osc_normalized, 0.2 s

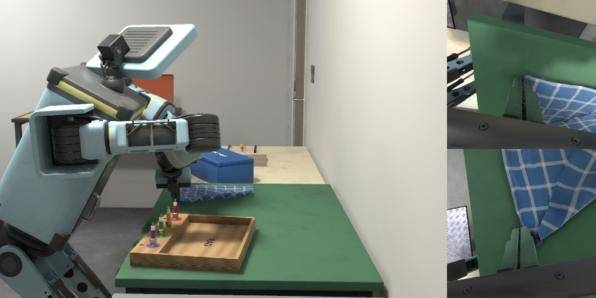R 283 181 18, 4 51 -86, 100 1 5, 1. L 279 413 17, 6 -35 -93, 100 1 6, 2. Base. Camera 506 -1806 557, -3 98 -18, 100 3 0

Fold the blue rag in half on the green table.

[0.047, 0.003, 0.096, 0.003, 0.011, 0.002, 1.00, 0.047, 0.000, 0.096, -0.002, 0.022, 0.000, 0.90, 0.000, 0.000, 0.000]
